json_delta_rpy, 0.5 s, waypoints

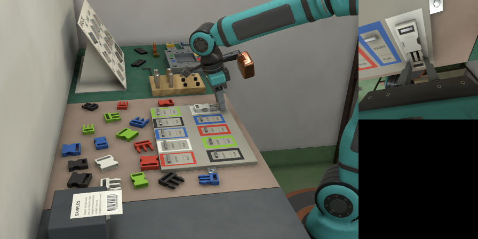R 353 -298 29, -24 4 -97, -9 -100 -2, 33. Camera 756 857 614, -20 -86 -47, -97 23 -1

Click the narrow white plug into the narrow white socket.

{"arm": {"position": {"x": 31.4, "y": -2.6, "z": -1.1}, "rotation": {"roll": -0.1, "pitch": -0.1, "yaw": 0.0}, "grip": 0.17}}
